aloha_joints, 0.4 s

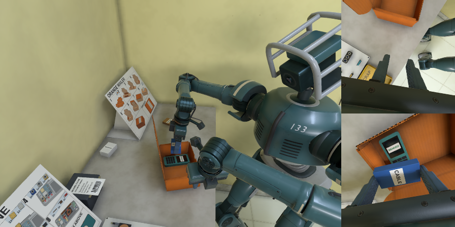R joints 83 74 -75 132 -96 98 -90, 357 -300 108, 15 -10 -98, 55 84 0, 83. L joints 105 21 -93 91 -63 77 -42, 435 -18 180, -12 -32 -94, -94 35 0, 35. Torso joints 325. Base. Camera 750 339 742, -42 -73 -53, -86 51 -2
[1.838, 0.370, -1.619, 1.583, -1.092, 1.350, -0.737, 0.32, 1.457, 1.293, -1.317, 2.312, -1.675, 1.705, -1.568, 0.75, 0.325, 0.000, 0.000, 0.000]

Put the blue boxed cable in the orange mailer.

[1.843, 0.369, -1.616, 1.581, -1.087, 1.355, -0.736, 0.32, 1.494, 0.995, -1.371, 2.156, -1.712, 1.694, -1.621, 0.70, 0.322, 0.000, 0.000, 0.000]
